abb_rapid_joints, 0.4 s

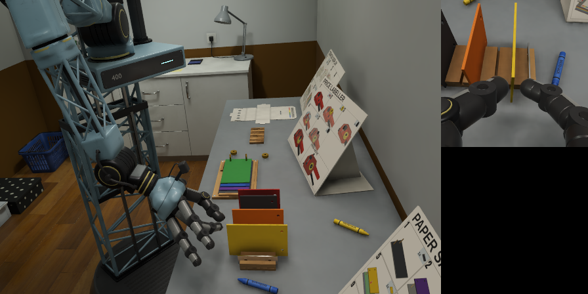R joints 46 64 15 116 -76 -42 88, 680 -140 123, 64 51 -57, 62 -79 0, 12, tips 0 -19 176, 30 124 157, 0 16 178, -30 125 157. Torso joints 756. Camera 1269 -627 704, -67 60 -44, 70 71 -9
MoveAbsJ [46.0,63.8,15.0,115.5,-76.0,-41.6,87.7], vmax, fine, tool0;
g_MoveTo 11.6;
Set_thumb [0.0,-18.5,175.7];
Set_index [30.3,124.2,156.9];
Set_middle [0.0,16.4,178.2];
Set_ring [-30.3,124.7,156.8];
Set_torso [756.2];

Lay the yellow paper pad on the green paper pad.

MoveAbsJ [44.4,65.7,15.5,113.9,-73.8,-41.0,86.3], vmax, fine, tool0;
g_MoveTo 11.8;
Set_thumb [0.0,-18.9,175.8];
Set_middle [0.0,16.7,178.3];
Set_ring [-30.3,123.9,157.4];
